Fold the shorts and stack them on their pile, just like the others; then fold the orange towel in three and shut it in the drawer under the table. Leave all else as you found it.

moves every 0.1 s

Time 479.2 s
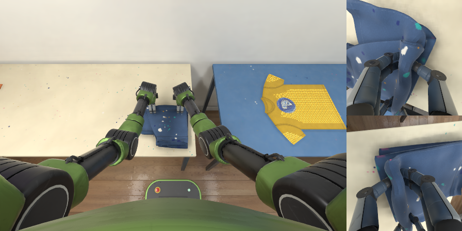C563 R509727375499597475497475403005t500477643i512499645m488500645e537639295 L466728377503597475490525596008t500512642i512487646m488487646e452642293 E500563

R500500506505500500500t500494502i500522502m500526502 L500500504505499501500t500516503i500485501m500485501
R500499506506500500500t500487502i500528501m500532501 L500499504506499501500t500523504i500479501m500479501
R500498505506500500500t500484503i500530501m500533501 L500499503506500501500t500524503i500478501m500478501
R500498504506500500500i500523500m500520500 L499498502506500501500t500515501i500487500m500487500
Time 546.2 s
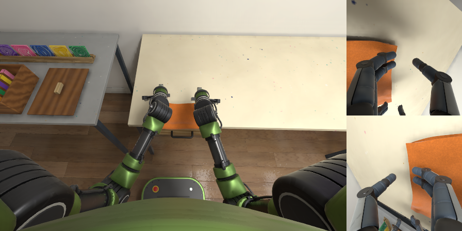C563 R531680365501587550498550413034t500474645i512525647m488526647e556654240 L483679368497587550496450587034t500526645i512475646m488475647e445654250 E500563

B467501500
B455501500
B445501501
B439501501
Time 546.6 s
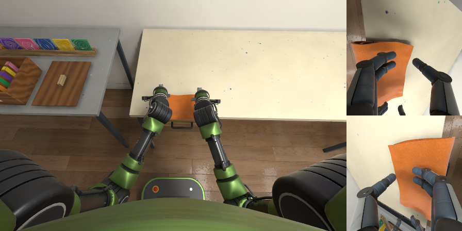C563 R531679364501586550498550414034t500474645i512525647m488526647e556654239 L483678368498587550496450587034t500526645i512475646m488475647e445654249 E500563

B436502501
B438502500
B442502500
B449501500
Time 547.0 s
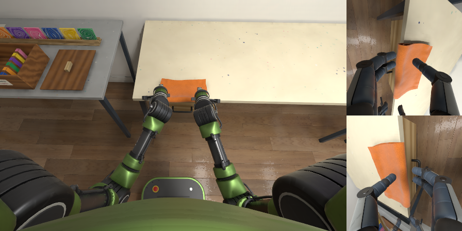C563 R531679366501586550498550414034t500474645i512525647m488526647e556654239 L483678369498587550496450586034t500526645i512475646m488475647e445654249 E500563

B459501501
B471500501
B485500500
hold
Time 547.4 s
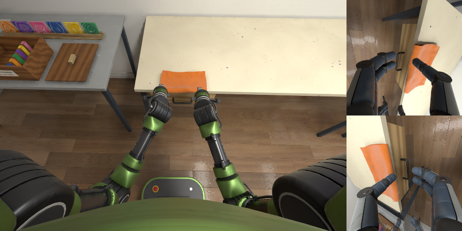C563 R531679366501586551498551414034t500474645i512525647m488526647e556654243 L483678370498586550496450586034t500526645i512475646m488475647e445654253 E500563

hold
hold
hold
hold
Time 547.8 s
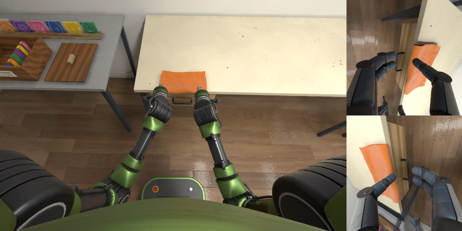C563 R531680365501587550498550413034t500474645i512525647m488526647e556654240 L483679368498587550496450587034t500526645i512475646m488475647e445654250 E500563

hold
hold
hold
hold
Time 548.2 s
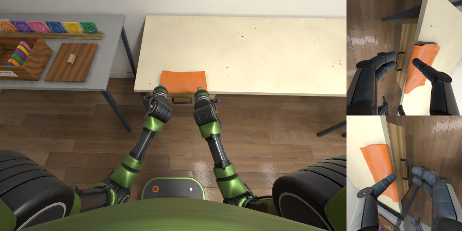C563 R531679365501587550498550414034t500474645i512525647m488526647e556654241 L483678369497587550496450587034t500526645i512475646m488475647e445654251 E500563

hold
hold
hold
R499503499501500500500
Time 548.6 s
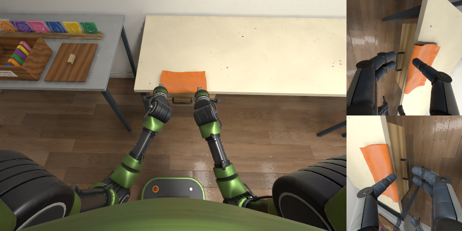C563 R531679365501587550498550414034t500474645i512525647m488526647e556654241 L483678369497587550496450587034t500526645i512475646m488475647e445654251 E500563

R498509499502500500500
R496515500504500500500
R495520500506500500500
R492527501508500500500
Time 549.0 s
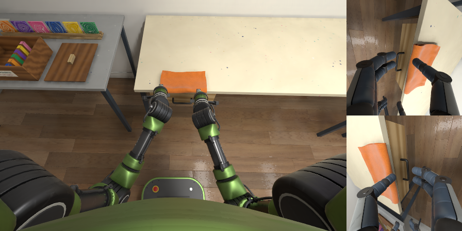C563 R530684365501585553498553415034t500474645i512525647m488526647e557654239 L483678369497587550496450587034t500526645i512475646m488475647e445654251 E500563

R489532502509500500500
R486535504510500499500
R485535505510500499500
R483534507510500500500
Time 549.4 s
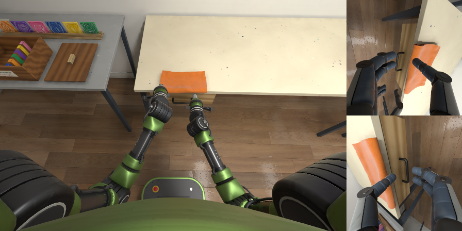C563 R526695367502578562498562422034t500474645i512525647m488526647e557654239 L483678369497587550496450587034t500526645i512475646m488475647e445654251 E500563

R482534508509499500500
R480533511508499500500
R478532514508499500500
R478528515507500500500
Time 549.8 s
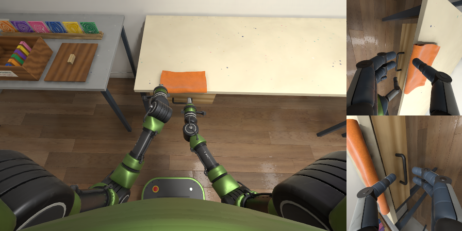C563 R519706371502572569499569428034t500474645i512525647m488526647e555654245 L483678369497587550496450587034t500526645i512475646m488475647e445654251 E500563

R480523514506500500500
R484517512505500500500
R488512509
R492507505502500501500
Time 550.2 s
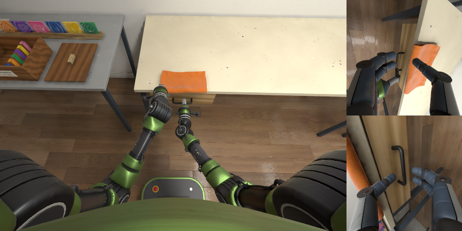C563 R514713376502568574499574433034t500474645i512525647m488526647e551654253 L483678369497587550496450587034t500526645i512475646m488475647e445654251 E500563

hold
hold
hold
hold
R501502503
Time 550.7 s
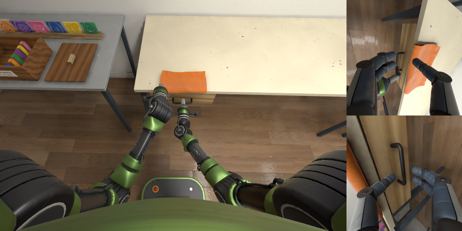C563 R512714376502567574498574433034t500474645i512525647m488526647e550654255 L483678369498587550496450587034t500526645i512475646m488475647e445654251 E500563

R501505507
R501509512
R500513515
R500514518
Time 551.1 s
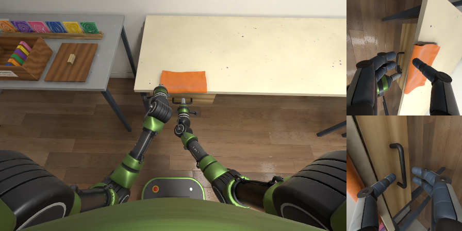C563 R513717380502567574498574433034t500474645i512525647m488526647e548653259 L483678369497587550496450587034t500526645i512475646m488475647e445654251 E500563

R500515519
R501512517
R501510513
hold
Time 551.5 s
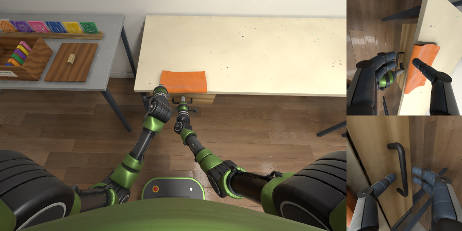C563 R513722386502567574498574433034t500474645i512525647m488526647e544652267 L483678369498587550496450587034t500526645i512475646m488475647e445654251 E500563

hold
hold
hold
Rt500505500i500495500m500495500
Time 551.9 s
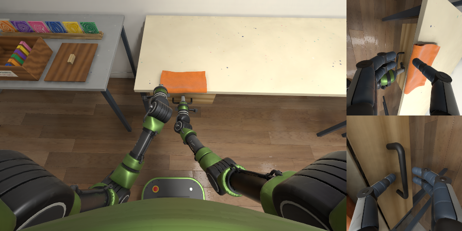C563 R513722387502567574498574433034t500474645i512525647m488526647e544651268 L483678369498587550496450587034t500526645i512475646m488475647e445654251 E500563

hold
Rt500505500i500495500m500495500
Rt500505500i500495500m500495500
Rt500505500i500495500m500495500
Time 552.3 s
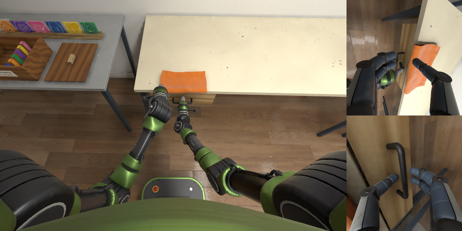C563 R513722387502567574498574433022t500480645i512519647m488520647e544651268 L483678369498587550496450587034t500526645i512475646m488475647e445654251 E500563

Rt500505500i500495500m500495500
Rt500505500i500495500m500495500
Rt500505500i500495500m500495500
Rt500505500i500495500m500495500
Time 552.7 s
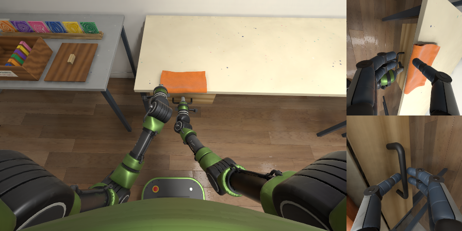C563 R513722387502567574498574433010t500486646i512513647m488514647e544651268 L483678369498587550496450587034t500526645i512475646m488475647e445654251 E500563

Rt500505500i500494500m500495500
Rt500500499i500494500m500495500
Rt500499500i500494500m500495500
Ri500500499m500494500
Rt500507498i500495498m500497498
Rt500516493i500488494m500489494
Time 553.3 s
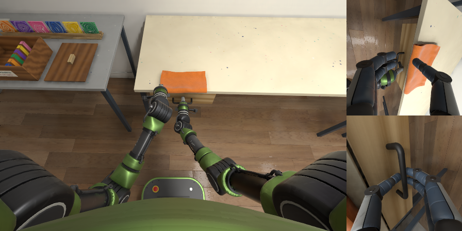C563 R513723386502567574498574433005t500487646i512509647m488508647e544651268 L483678369498587550496450587034t500526645i512475646m488475647e445654250 E500563

Rt500524487i500480490m500483490
Rt500524486i500479489m500480489
Rt500519490i500481490
Rt500514492i500484492m500486493
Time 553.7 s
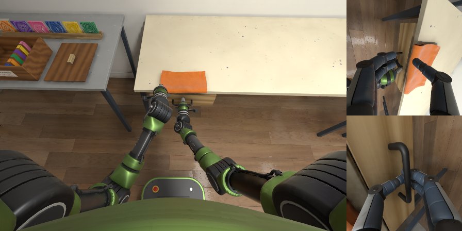C563 R513723386502567574498574433000t500499640i512503645m488503644e544651268 L483678368498587550496450587034t500526645i512475646m488475647e445654250 E500563

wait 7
Rm500485492
hold
hold
R500496497
R499496495
R499496493
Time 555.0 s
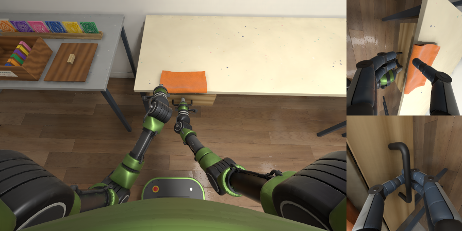C563 R513723386502567574498574433000t500500640i512503645m488504644e544651267 L483678368498587550496450587034t500526645i512475646m488475647e445654250 E500563

R499496490499500500500i500483491m500485493
R499496485
R499496481498500500500
R499496475498499500500m500484492
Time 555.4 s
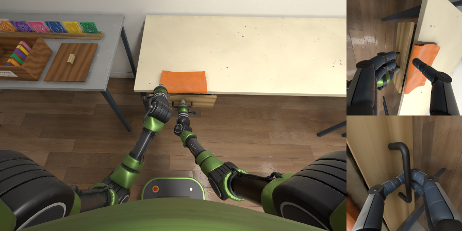C563 R513723381502568573498573432000t500500640i512503645m488504645e545652264 L483678368498587550496450587034t500526645i512475646m488475647e445654250 E500563

R499496472497499500500
R499496467497500500500
R499496465496500500500
R499496464496500500500
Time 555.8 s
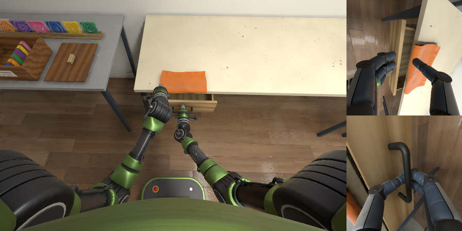C563 R513723371502571571498571429000t500500640i512503645m488504645e549654255 L483678368498587550496450587034t500526645i512475646m488475647e445654250 E500563

R499496464496500500500
R499496463497500500500
R499496463497500500500
R499496463496500500500
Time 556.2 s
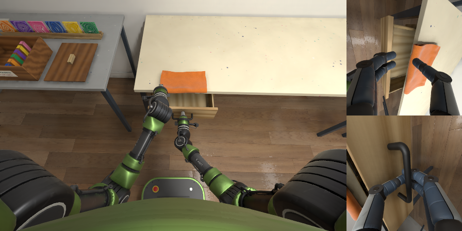C563 R512723360501573568498568427000t500500640i512503645m488504645e554654246 L483678368498587550496450587034t500526645i512475646m488475647e445654250 E500563

R499496464496500500500
R499496464496500500500
R499496464496500500500
R499496465496500500500t500513492
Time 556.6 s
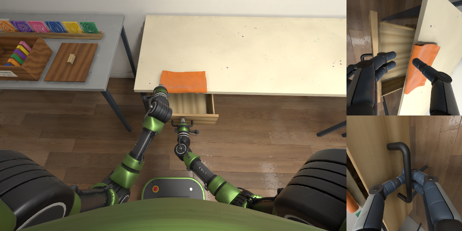C563 R512723348501576565498565424000t500500640i512503645m488504645e560654240 L483678368498587550496450587034t500526645i512475646m488475647e445654250 E500563

R499495467
R499495471497500500500
R499495475497500500500i500482490
R499496480
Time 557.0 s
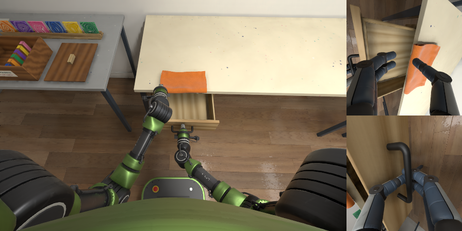C563 R512723339501578563498563422000t500501640i512504645m488504645e565653236 L483678368497587550496450587034t500526645i512475646m488475647e445654250 E500563

R499496485498500500500
R500495490
hold
R500495496
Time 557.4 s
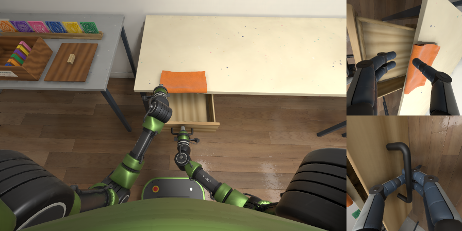C563 R512723337501578562498562422000t500501640i512504645m488504645e567653235 L483678368497587550496450587034t500526645i512475646m488475647e445654250 E500563

hold
hold
R499495493499500500500
R499495489498500500500
R499494485
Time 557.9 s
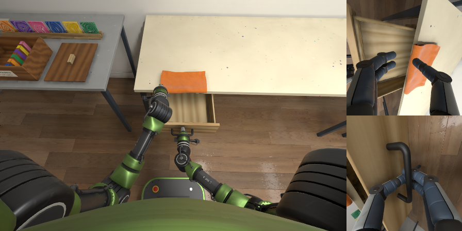C563 R512723335501579561498561421000t500501640i512504645m488504645e568652234 L483678368497587550496450587034t500526645i512475646m488475647e445654250 E500563

R499494485497500500500
R499494484497500500500i500482491
R499494484497500500500
R499494484497500500500
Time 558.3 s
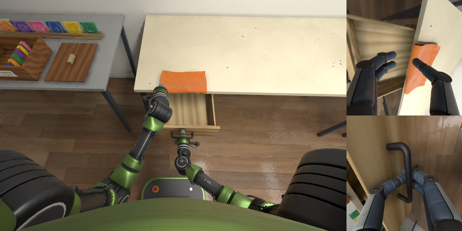C563 R511723330501581559498559419000t500501640i512504646m488505645e570652233 L483678368497587550496450587034t500526645i512475646m488475647e445654250 E500563

R499494485i500482490
R500494489498500500500
hold
hold
hold
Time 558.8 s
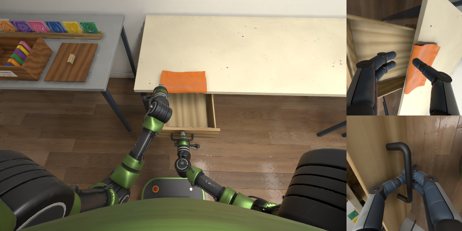C563 R511723328501581558498558419000t500501640i512504646m488505645e572651233 L483678368497587550496450587034t500526645i512475646m488475647e445654250 E500563

R500494493
R499494488498500500500
R499494485
R499494484498500500500
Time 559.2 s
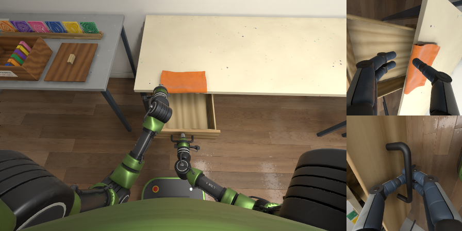C563 R511723326501582557498557418000t500501640i512504646m488505645e573651233 L483678368497587550496450587034t500526645i512475646m488475647e445654250 E500563

R499494484498500500500
R499494485497500500500
R499494484
R500494485
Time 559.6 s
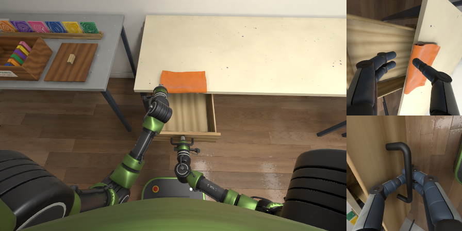C563 R511723321501583556498556417000t500501640i512504646m488505645e576651233 L483678368497587550496450587034t500526645i512475646m488475647e445654250 E500563

R500494488498500500500
hold
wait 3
R500496497t500506497i500490496m500491496
R499498496t500499500i500499500m500499500
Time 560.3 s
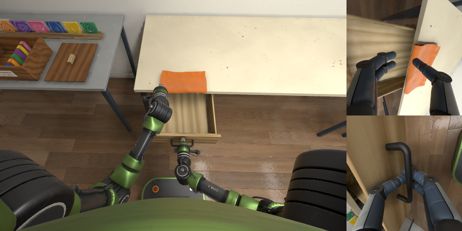C563 R511723319501584555498555416000t500501640i512504646m488505645e577650233 L483678368497587550496450587034t500526645i512475646m488475647e445654250 E500563

R499499495t500499500i500501500m500501500
R500499495t500498500i500502500m500502500
R500499494t500497500i500503499m500503499
R501500494t500490501i500510499m500508499
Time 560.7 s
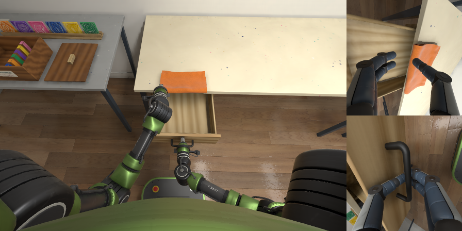C563 R511723319501584555498555416000t500497641i512508647m488509646e577650234 L483678369497587550496450587034t500526645i512475646m488475647e445654251 E500563

R501500494t500476503i500520498m500519499
R501499494t500472503i500520499m500520500
R500499495499500500500t500482503i500512500m500512501
R500498495498500500500t500495502i500504501m500504501
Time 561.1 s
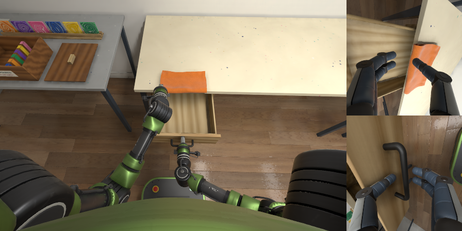C563 R511723317501584554498554416037t500473644i512527646m488526646e579650234 L483678369497587550496450587034t500526645i512475646m488475647e445654251 E500563

R500495495497500500500i500499501
R500492494497500500500
R500488492497500500500m500499500
R500486491497500500500
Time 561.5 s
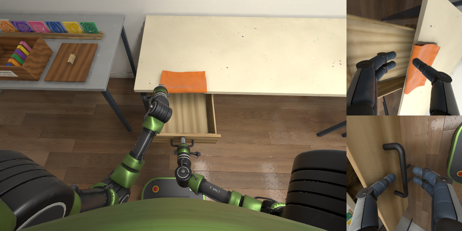C563 R511721315501586551498551414036t500473646i512526647m488526647e580649233 L483678369497587550496450587034t500526645i512475646m488475647e445654251 E500563

R500484491497500500500
R500485492497500500500
R500489494
hold
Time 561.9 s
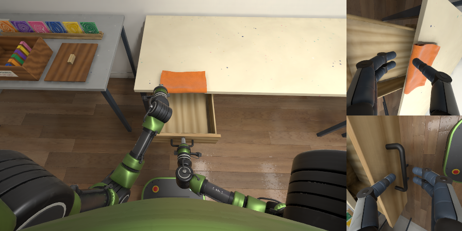C563 R511716313501587548498548413036t500473646i512526647m488526647e583649233 L483678369497587550496450587034t500526645i512475646m488475647e445654251 E500563

hold
hold
R500492500t500496500i500504500m500504500 Lt500505500i500495500m500495500
R501484500t500488500i500513500m500512500 Lt500513500i500487500m500487500
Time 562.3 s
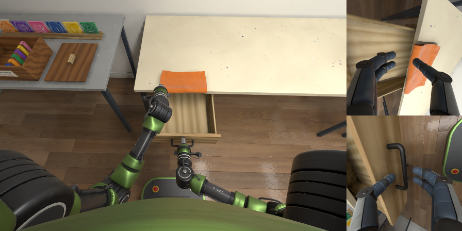C563 R511715312501588548498548412037t500472646i512526647m488526647e583648233 L483678369497587550496450587036t500527645i512474646m488474647e445654251 E500563

R502474501t500483500i500517500m500517500 Lt500517500i500483500m500483500
R504467503t500487500
R506463507m500508500
R508461510501500500500
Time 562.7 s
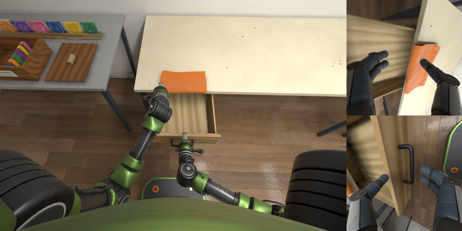C563 R513704314501588548498548412068t500457646i512542647m488542647e585647230 L483678369497587550496450587068t500543645i512458647m488458647e445654251 E500563

R511463516503500500500
R514467522505500500500
R516473527506500499500
R517478530507500499500
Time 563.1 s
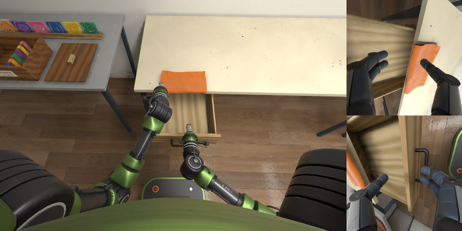C563 R517693322501585552498552415069t500456646i512543647m488543647e584646225 L483678369497587550496450587069t500544645i512458646m488458647e445654251 E500563

R516485531507500499500
R515491532508500500500
R515495533508500500500 L501501501501500500500
R515497534507500500500 L502503503502500500500
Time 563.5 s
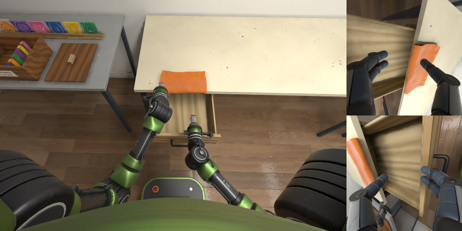C563 R522690332501581558498558419069t500456646i512543647m488543647e578647221 L483678369497587550496450586069t500544645i512458646m488458647e445654251 E500563

R515498535507500500500 L503505506504501500500
R515498536507500500500 L504507508505501500500
R514498537507500500500 L505509510506502500500
R513498537506500500500 L507511511507502500500
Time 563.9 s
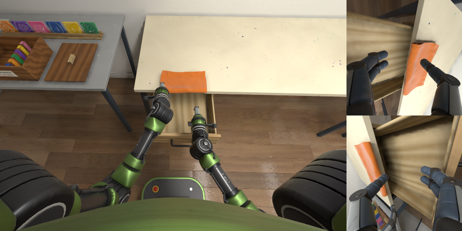C563 R527690345501577564498564423069t500456646i512543647m488543647e569649221 L485681372498584554497446584069t500544645i512458646m488458647e446654252 E500563

R511499538506500499500 L508513513508502500500
R509499538505500499500 L508514514509501500500
R507500539505500500500 L508513514509501500500
R506500539505501500500 L507513514509502500500
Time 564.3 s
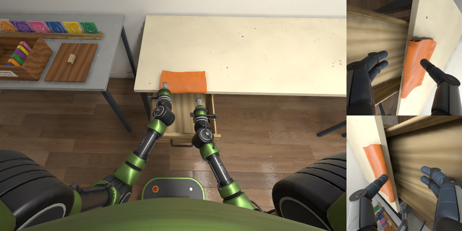C563 R530690360501572569498569428069t500456646i512543647m488543647e562652227 L488686378499578563498437578069t500544645i512458646m488458647e447654253 E500563

R505502539505501500500 L507513514509502500500
R504504539505500500500 L507514513509502500500
R504506540505500500500 L508513514509502500500
R504508540505500500500 L508513513509502500500
